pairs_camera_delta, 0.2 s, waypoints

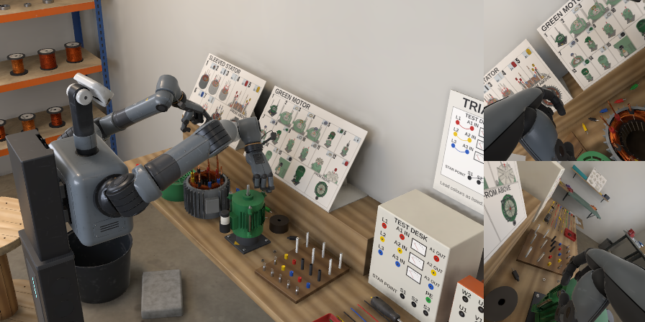R 75 101 2109, -1 88 47, 32 45 -83, 4, tips 17 31 108, 25 59 109, 6 44 64, -13 42 57. L -176 -118 2304, -1 88 48, -79 29 -54, 28, tips 17 -16 108, 27 -78 109, 6 -44 75, -13 -40 66. Base. Camera 1292, 0 -88 -48

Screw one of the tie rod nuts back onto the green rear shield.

R: position x=+1 y=+1 z=+0 rotation rx=+0.1 ry=-21.3 rz=-11.1 grip=+1 thumb thumb_x=+0 thumb_y=+0 thumb_z=+0 index index_x=+0 index_y=+2 index_z=+0 middle middle_x=+0 middle_y=-2 middle_z=+8 ring ring_x=+0 ring_y=-2 ring_z=+8 | L: position x=+0 y=+0 z=-1 rotation rx=+0.1 ry=+0.0 rz=+0.0 grip=+1 thumb thumb_x=+0 thumb_y=+0 thumb_z=+0 index index_x=+0 index_y=+0 index_z=+0 middle middle_x=+0 middle_y=+0 middle_z=+0 ring ring_x=+0 ring_y=+0 ring_z=+0 | base forward=+0 left=+0 turn_left=+0.0
